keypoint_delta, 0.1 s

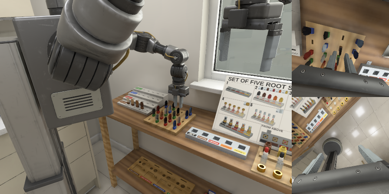R 226 113 436, 0 100 0, 38 0 -92, 110. L 162 494 956, 0 100 0, 77 0 -64, 25. Base. Camera 584, -2 41 91, 100 6 0

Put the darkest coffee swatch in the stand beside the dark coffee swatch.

R500500500 L500522500 B500500500
